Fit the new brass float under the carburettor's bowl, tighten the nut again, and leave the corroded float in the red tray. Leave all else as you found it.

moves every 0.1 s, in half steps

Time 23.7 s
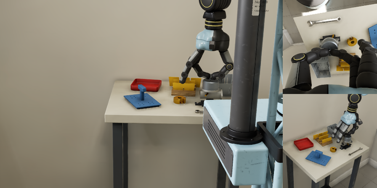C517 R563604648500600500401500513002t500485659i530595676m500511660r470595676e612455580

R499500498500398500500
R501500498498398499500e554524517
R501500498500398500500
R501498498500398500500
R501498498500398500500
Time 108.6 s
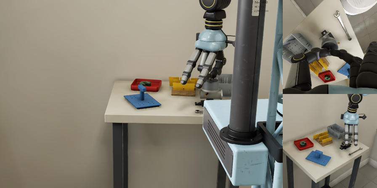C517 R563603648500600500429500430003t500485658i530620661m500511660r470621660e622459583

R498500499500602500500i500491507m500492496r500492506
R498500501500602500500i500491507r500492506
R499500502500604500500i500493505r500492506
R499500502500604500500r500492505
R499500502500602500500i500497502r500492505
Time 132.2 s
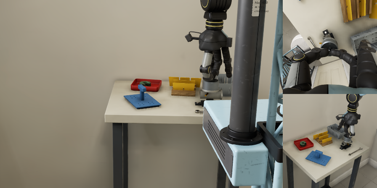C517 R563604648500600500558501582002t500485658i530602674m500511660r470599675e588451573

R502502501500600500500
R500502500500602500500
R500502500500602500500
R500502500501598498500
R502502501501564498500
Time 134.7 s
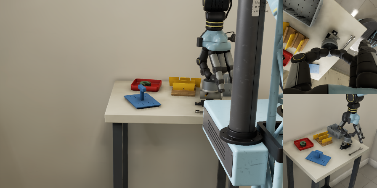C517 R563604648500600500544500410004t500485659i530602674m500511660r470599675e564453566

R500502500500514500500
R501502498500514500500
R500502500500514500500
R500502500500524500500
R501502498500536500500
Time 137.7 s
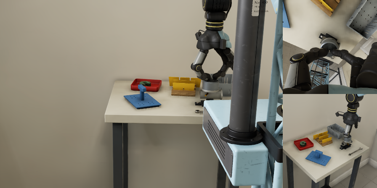C517 R563604648500600500591500541010t500482658i530625657m500516660r470624657e570452568

hold
Rt500504500m500496500
Rt500505500m500495500
Rt500505500m500495500
Rt500500499m500495500
Rt500500499m500499499
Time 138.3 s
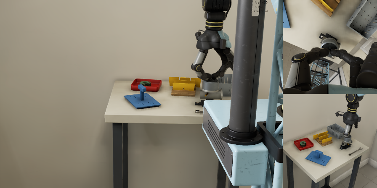C517 R563604648500600500591500541003t500485659i530625657m500511661r470625657e570452568

Rt500505496i500498502m500493495r500497503
Rt500510494i500495505m500487491r500493506
Rt500513492i500492507m500482488r500493506
Ri500492507r500492506
Rt500513492i500492506m500481488r500492506
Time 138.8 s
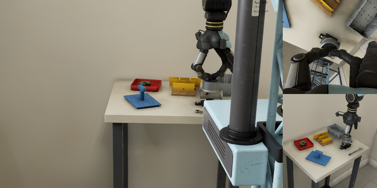C517 R563604648500600500591500541003t500485658i530618663m500511660r470617663e570452568

Ri500492506r500492506
Ri500493505r500492505
Ri500493504r500492505
Ri500497502r500492505
Ri500497502r500492505
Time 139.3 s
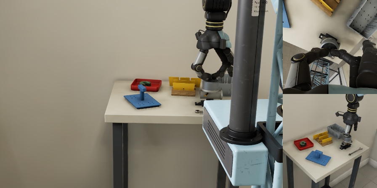C517 R563604648500600500591500541002t500485658i530607671m500511660r470605671e570452568

Ri500495503r500494503
Ri500497502
hold
Ri500499500r500497501
Ri500500499r500496501
Ri500499500r500496502
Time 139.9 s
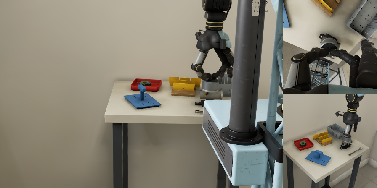C517 R563604648500600500591500541002t500485658i530603673m500511660r470596675e570452568

Ri500496502r500498501
Ri500494503
hold
hold
R500500500500518500500i500497501
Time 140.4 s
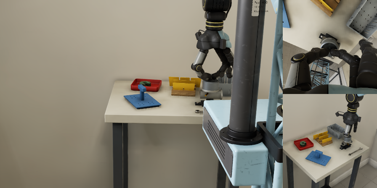C517 R563604648500600500591500541002t500485658i530598675m500511660r470595676e570452568

R501500498500534500500
R501500498500542500500
R500500500500542500500
R500502500500542500500
R500502500500542500500
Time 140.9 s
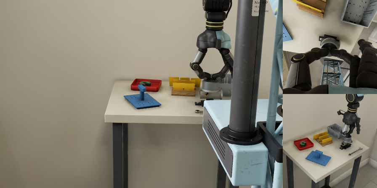C517 R563604648500600500600500509003t500484659i530595676m500511661r470595676e567452567

R501502498500542500500
R501502498500542500500
R501502498500542500500
R500502500500542500500
R500502500500540500500
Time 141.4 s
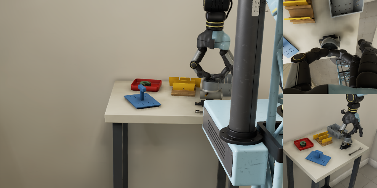C517 R563604648499600500596501471003t500485659i530595676m500511661r470595676e562453566

R500500500500540500500
R501500498501542498500
R501502498501542498500
R500502500500540500500
R500500500498540499500
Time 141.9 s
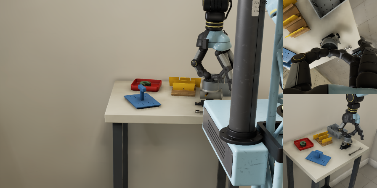C517 R563604648500600501579500438002t500485659i530595676m500510660r470595676e558454565

R500500500498542499500
R501502498500542500500
R501502498500540500500
R501502498500540500500
R500502500500542500500
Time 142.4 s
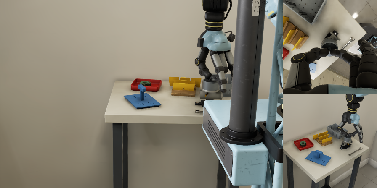C517 R563604648500600500551500414003t500484659i530595676m500511661r470595676e553456564

R500502500500542500500
R500502500500542500500
R501502498500542500500
R501502498500542500500
R501502498498540499500
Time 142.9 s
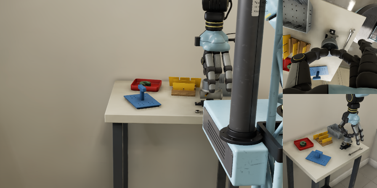C517 R563604648500600500516501401003t500484659i530595676m500511661r470595676e548458562

R501502498498540499500e454522494
R501502498500538500500e439530489
R501502498500524500500
hold
hold
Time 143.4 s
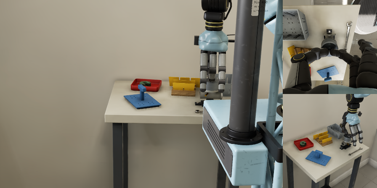C517 R563604648499600500490500401002t500485659i530595676m500510660r470595676e539462561

R500500500500500500500
hold
hold
hold
R500500500500496500500t500511493i500499500m500483489
R501502498500492500500t500505498i500499500m500493496
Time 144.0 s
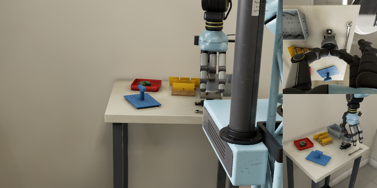C517 R563604648500600500491500400002t500485659i530595676m500510660r470595676e539462561

R501502498500484500500t500499500i500501500m500500501
R501502498500470500500i500501500m500501500
R502502499500440500500t500499500
R502500501500414500500t500499500m500502500
R502500501500400500500t500497500m500503500
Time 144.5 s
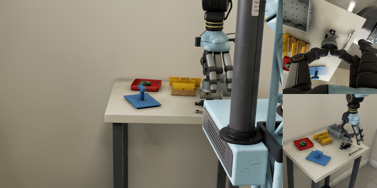C517 R563604648500600500532500405005t500483659i530595676m500511661r470595676e545459562

R500500500500398500500t500496500m500504500
R499500502500398500500t500496500
R501498502500398500500t500498500
R501498502500396500500i500505497m500502500r500505497
R502500501500398500500t500501500i500511494m500501500r500511494
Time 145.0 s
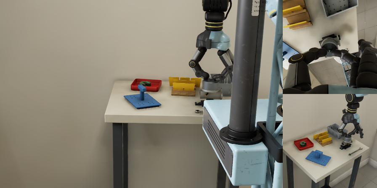C517 R563604648500600500595500469012t500480658i530596676m500515661r470595676e557454565

R502500501500398500500t500502500i500518489r500517491
R499498502499398502500i500520488r500516490
R499498502499420502500i500517489r500515490
R500500500500460500500t500501500i500511492r500513490
hold
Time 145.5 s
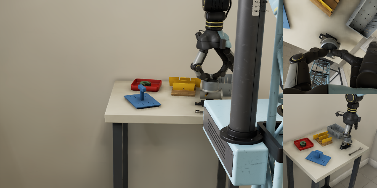C517 R563604648500600500591500541011t500481658i530621660m500516661r470619662e566452567

Ri500503497r500505495
Rr500503498
Rt500504500m500496500
Rt500505499m500494499r500501499
Rt500505499i500501499
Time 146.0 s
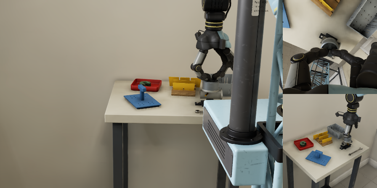C517 R563604648500600500591500541005t500484658i530624657m500513660r470624657e566452567

Rt500505500m500495500
Rt500500499m500499500
Rt500504497i500497503m500492495r500497503
Rt500508494i500493506m500485490r500495505
R500500500t500511492i500493506m500481487r500493506
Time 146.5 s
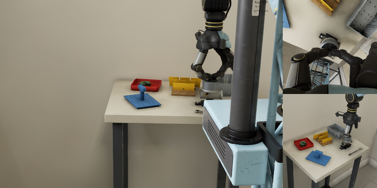C517 R563604648500600500591500541003t500485658i530622659m500511660r470622659e566452567

Ri500492506r500492506
Rt500512492i500492506m500480487r500492506
Ri500492506r500492506
Ri500492505r500492505
Ri500492505r500492505
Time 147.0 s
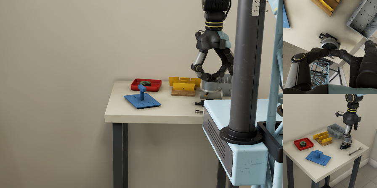C517 R563604648500600500591500541003t500485658i530610668m500511660r470610668e566452567

Ri500492505r500492505
Ri500492505r500492505
Ri500493504r500492504
hold
hold
